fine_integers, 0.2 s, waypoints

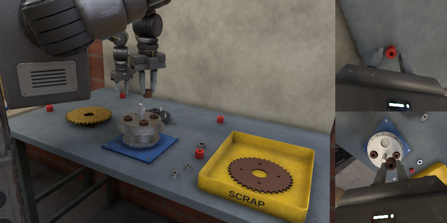R 364 3 203, 0 0 -100, 100 3 0, 27. L 462 529 29, 0 0 -100, -96 -28 0, 44. Base. Camera -16 -802 471, 46 81 -36, 87 -49 3
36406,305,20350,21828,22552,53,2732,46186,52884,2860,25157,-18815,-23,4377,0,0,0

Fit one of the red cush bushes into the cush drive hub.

38531,-5674,20536,21847,22556,-17,23,46292,52790,2835,25155,-18813,-24,377,-1,0,1
